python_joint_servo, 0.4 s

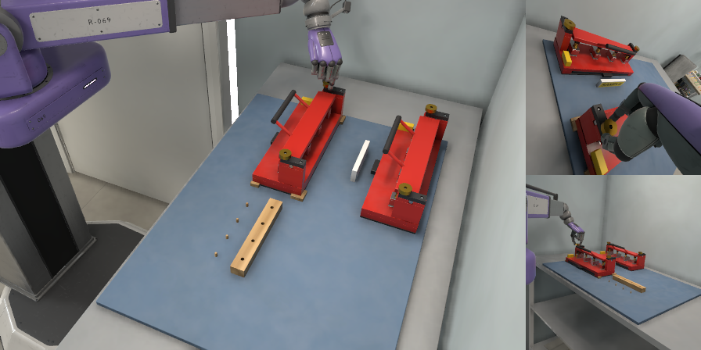R joints -49 87 232 -36 -91 97, 605 468 127, -1 2 -100, 67 -74 -2, 3, tips 14 30 122, 15 65 123, 7 32 72, -8 28 65, -17 31 57. Torso joints 668. Base. Camera 944 -554 820, -33 64 -69, 89 46 0
arm.servo_j([-0.850, 1.518, 0.232, -0.626, -1.585, 1.695])
arm.gripper.move(0.003)
arm.move_thumb(0.014, 0.030, 0.122)
arm.move_index(0.015, 0.065, 0.123)
arm.move_middle(0.007, 0.032, 0.072)
arm.move_ring(-0.008, 0.028, 0.065)
arm.move_little(-0.017, 0.031, 0.057)
torso.move(0.668)
base.move(0.000, 0.000, 0.000)

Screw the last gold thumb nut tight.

arm.servo_j([-0.819, 1.523, 0.310, -0.464, -1.971, 2.274])
arm.gripper.move(0.000)
arm.move_thumb(0.018, 0.052, 0.114)
arm.move_index(0.019, 0.044, 0.117)
arm.move_middle(0.007, 0.033, 0.071)
arm.move_ring(-0.008, 0.028, 0.064)
